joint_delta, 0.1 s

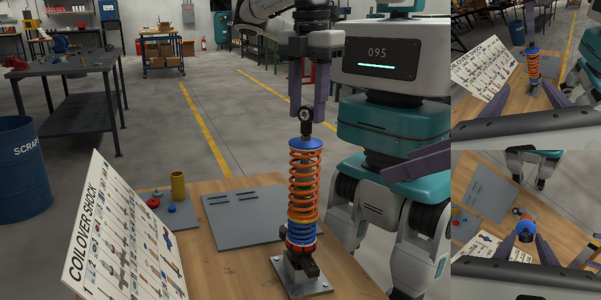R joints 110 6 -83 79 -71 102 -105, 427 27 1145, 0 0 -100, -2 100 0, 52. L joints 56 73 -42 95 -49 81 -64, 450 256 1110, 8 -82 -57, -99 -10 0, 88. Torso joints 400. Base. Camera 984 512 1357, -54 -76 -37, -81 59 -4

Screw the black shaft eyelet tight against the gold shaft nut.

R496499506500495505442460 B500500500
